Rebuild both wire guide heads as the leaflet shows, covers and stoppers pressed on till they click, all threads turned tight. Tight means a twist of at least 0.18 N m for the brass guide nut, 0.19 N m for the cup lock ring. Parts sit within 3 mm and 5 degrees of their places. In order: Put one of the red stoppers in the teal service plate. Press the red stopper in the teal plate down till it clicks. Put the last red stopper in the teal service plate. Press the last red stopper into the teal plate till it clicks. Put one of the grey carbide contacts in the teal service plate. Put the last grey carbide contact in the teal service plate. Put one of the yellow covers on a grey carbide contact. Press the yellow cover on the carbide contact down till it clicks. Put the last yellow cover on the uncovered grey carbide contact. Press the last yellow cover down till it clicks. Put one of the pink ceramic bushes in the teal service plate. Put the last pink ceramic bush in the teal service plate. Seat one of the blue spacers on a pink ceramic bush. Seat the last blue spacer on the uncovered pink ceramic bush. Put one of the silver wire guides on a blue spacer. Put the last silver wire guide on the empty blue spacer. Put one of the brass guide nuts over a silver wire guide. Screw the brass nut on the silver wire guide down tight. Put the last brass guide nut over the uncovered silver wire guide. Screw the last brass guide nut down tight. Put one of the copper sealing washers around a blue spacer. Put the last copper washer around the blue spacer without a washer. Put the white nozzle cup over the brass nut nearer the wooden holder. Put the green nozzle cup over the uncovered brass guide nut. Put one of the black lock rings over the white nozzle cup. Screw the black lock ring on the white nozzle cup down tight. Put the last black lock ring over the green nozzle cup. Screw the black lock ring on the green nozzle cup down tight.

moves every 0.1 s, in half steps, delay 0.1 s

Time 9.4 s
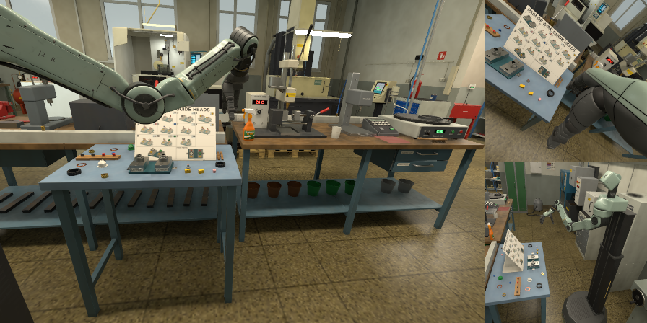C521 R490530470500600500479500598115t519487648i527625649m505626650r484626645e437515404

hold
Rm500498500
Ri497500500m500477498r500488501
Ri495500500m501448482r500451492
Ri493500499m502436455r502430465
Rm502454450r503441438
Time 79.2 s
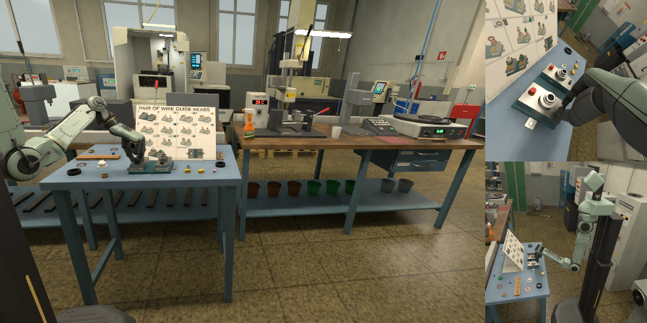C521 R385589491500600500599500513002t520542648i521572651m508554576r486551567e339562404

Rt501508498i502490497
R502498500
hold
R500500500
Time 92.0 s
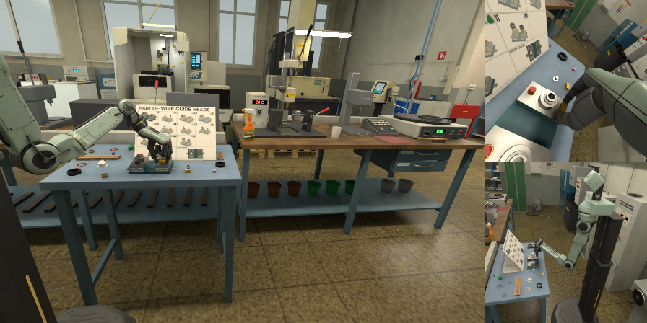C521 R413591494500600500599500511012t520535648i521577650m508554575r486551567e346560413

hold
Ri499504500m500499505r500498504
Rm500498508r500497507
Rm500499510r500497508
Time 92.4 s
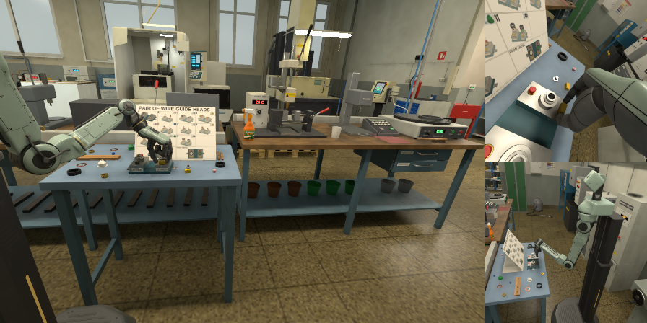C521 R413591494500600500599500511017t519531648i520581650m508554575r486551567e346560413

Rt500499501m500498505r500499507
Rm500499504r500500505
Rm500500503
Rr500500502
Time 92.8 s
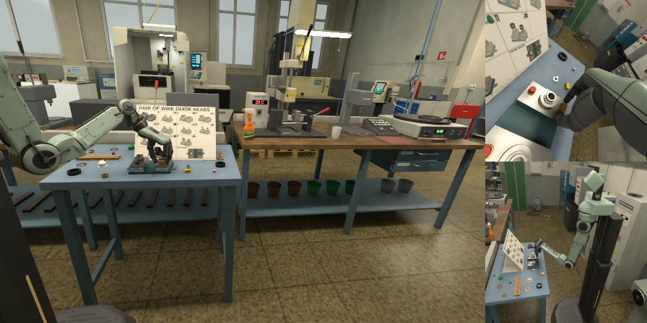C521 R413591494500600500599500511018t519530648i520583650m508551585r487548577e346560413

Rt500501500i500498500m499502503
Rt501505499i501494499m499501500r500500499
R500500502500502498500t500502500i500498500m500501502r500500501
R500500502500504498500t500503499i500497499m500500501r500501500
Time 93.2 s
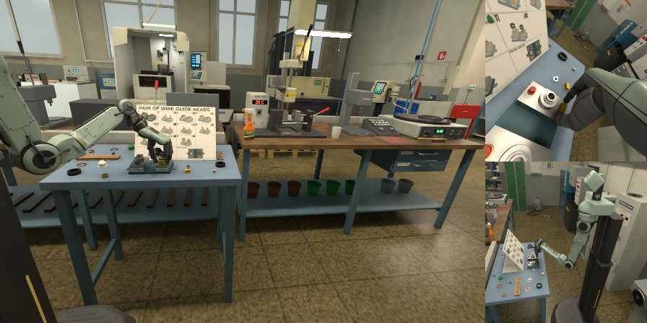C521 R413591494500600500599500511018t519530649i520582650m508552588r487548579e346560413

Rt500504499i500496499m500500498r500501498
Rt500502500i500498500m500500501r500500501
Rt500502501i500498501r500499501
Rt500499500i500501500m500500502
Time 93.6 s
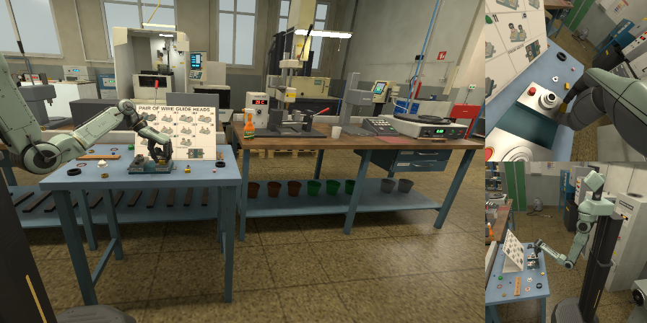C521 R413591495500600500600499509011t520535648i521577649m508552588r486549578e346560414

Rt500502499i500498499m500500497r500500497
hold
R500500500500498500500t500505499i500496499m500500496r500500496
R500498500500494500500t500504500m500500496r500500496
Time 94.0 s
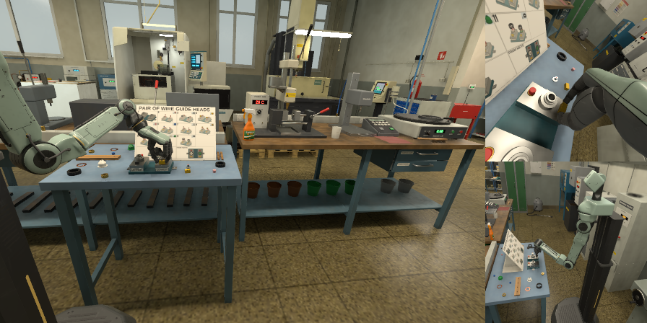C521 R413591495500600500600500510010t520535648i521577649m508552587r486548577e346560414

R500498500500494500500m500500496
Rm500500496r500501497
Rt500502500i500498500m500500499r500500499
Rt500500499i500501500m500500502r500500502
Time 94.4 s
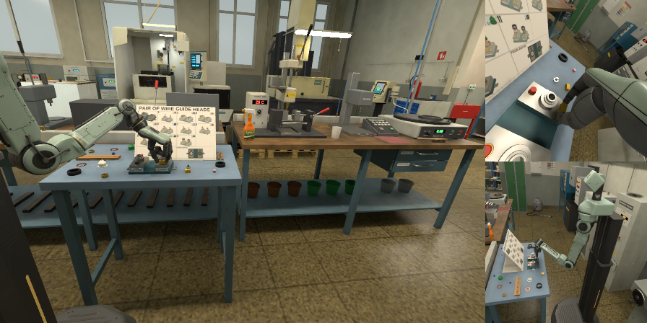C521 R413591495500600500599500513010t520536649i521576649m508552582r486549573e346560413

hold
Rt500499500i500501500m500500502
Rt500499500i500501500
Rt500498500i500501500
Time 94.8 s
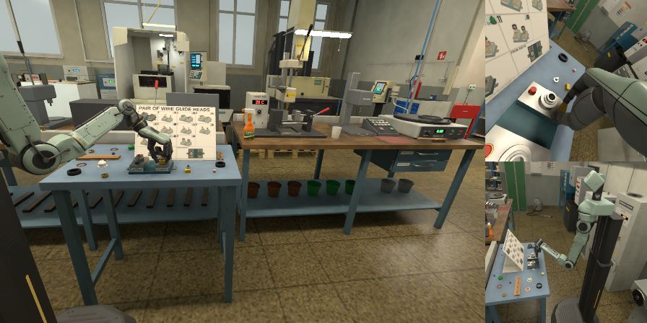C521 R413591495500600500599500513011t520535648i521578649m508552584r487549575e346560413

Rt500497500i499502500m500500501r500500501
Rt500496500i499503500m500500503r500500502
Rr500500503
Ri500502500m500500503r500500503
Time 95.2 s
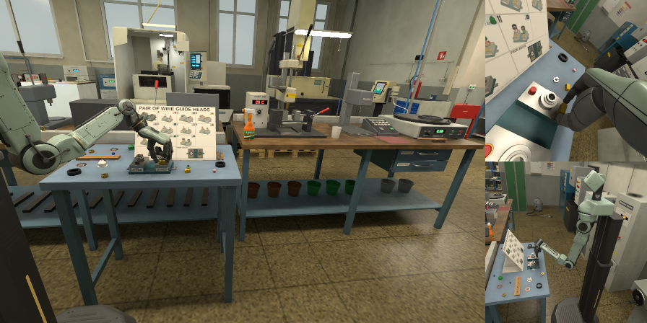C521 R413591495500600500599500513015t519532648i520580650m508552586r487549576e346560413

Rm499500502
Rm499500502
Rt500499501r500500501
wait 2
R498492500500498500500
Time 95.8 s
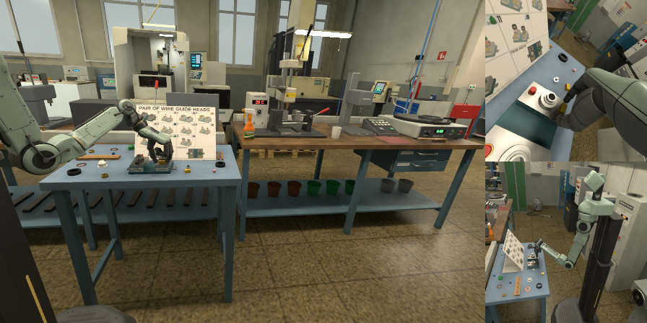C521 R413591495500600500599500513019t519529649i520582650m508552589r486549580e346560413

R498484500
R492480499500498500500
R484480498
R474488497
